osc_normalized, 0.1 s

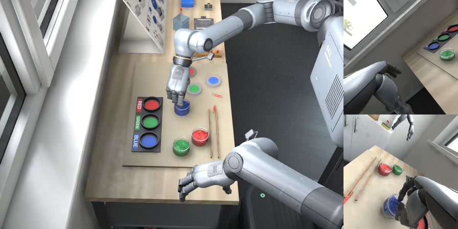R 525 -183 815, 0 1 -100, 36 93 1, 0, tips 17 34 108, 25 54 109, 6 45 64, -14 43 56. L 471 219 911, 1 0 -100, -100 9 -1, 96, tips 17 13 122, 29 -106 123, 6 -107 125, -18 -107 121. Camera 565 736 1818, -1 -65 -76, -100 1 0

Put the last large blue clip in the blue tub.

[0.000, 0.000, 0.000, 0.000, 0.000, 0.000, 0.94, 0.000, -0.007, 0.000, 0.000, 0.007, 0.001, 0.000, 0.000, 0.000, 0.000, 0.000, 0.000, 0.000, 0.000, 0.000, 0.000, 0.000, 0.000, -1.00, 0.000, 0.000, 0.000, 0.000, 0.000, 0.000, 0.000, 0.000, 0.000, 0.000, 0.000, 0.000]
